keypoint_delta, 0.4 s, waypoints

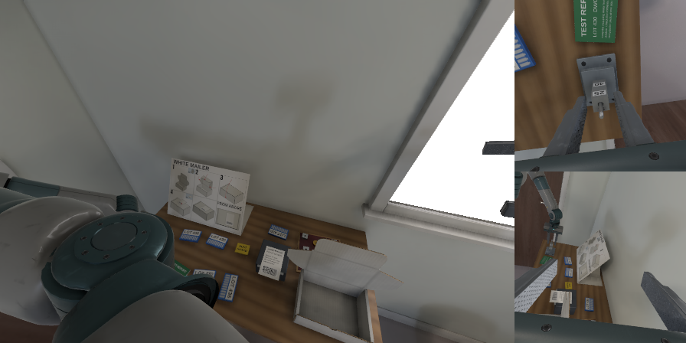R 386 181 221, -79 33 52, 49 -19 85, 128. L -447 689 378, -16 99 5, -31 0 -95, 42. Base. Camera 781, 0 62 78, 100 0 0

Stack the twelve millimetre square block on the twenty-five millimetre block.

R500500500500500500500500500 L500491500500500500500500499 B500500500
